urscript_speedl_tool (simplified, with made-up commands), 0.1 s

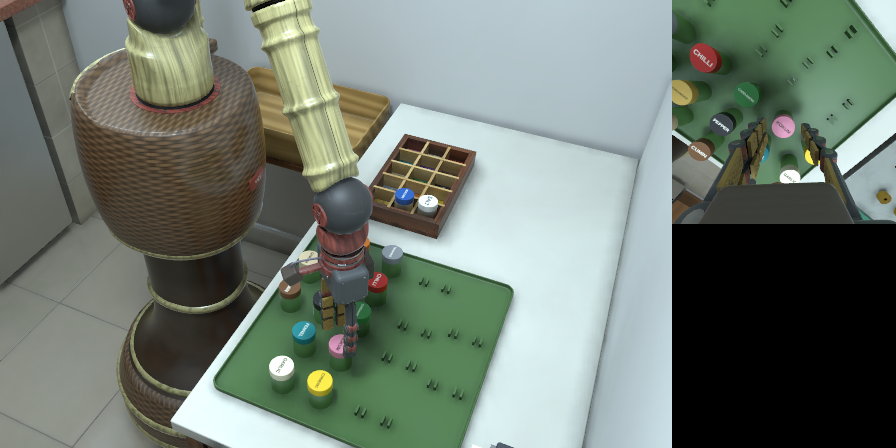R 14 874 712, 0 100 0, 35 0 -94, 56. Camera 1702, 0 66 75, 100 0 0

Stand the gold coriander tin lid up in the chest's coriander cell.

speedl(in_tool([0.008, -0.088, 0.001, 0.00, 0.00, 0.00]), a=5)
rq_move(148)
